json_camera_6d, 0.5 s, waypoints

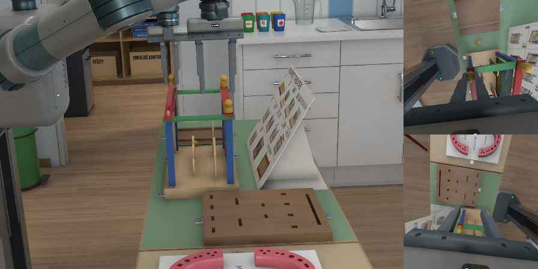R 37 -113 1473, 5 95 31, -100 5 0, 60. L -93 -167 1890, 5 98 18, 100 -5 0, 21. Base. Camera 660, -4 -95 -31
{"right": {"position": [0.037, -0.113, 1.473], "rotation": [0.014, 0.313, -0.950, -0.999, 0.047, 0.001], "gripper": 0.060}, "left": {"position": [-0.093, -0.167, 1.890], "rotation": [-0.012, -0.175, 0.984, 0.999, -0.050, 0.004], "gripper": 0.021}, "base": [0.000, 0.000, 0.000]}

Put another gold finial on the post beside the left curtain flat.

{"right": {"position": [0.039, -0.113, 1.474], "rotation": [0.014, 0.314, -0.949, -0.999, 0.042, -0.001], "gripper": 0.060}, "left": {"position": [-0.094, -0.158, 1.893], "rotation": [-0.012, -0.178, 0.984, 0.999, -0.043, 0.004], "gripper": 0.000}, "base": [0.000, 0.001, 0.000]}
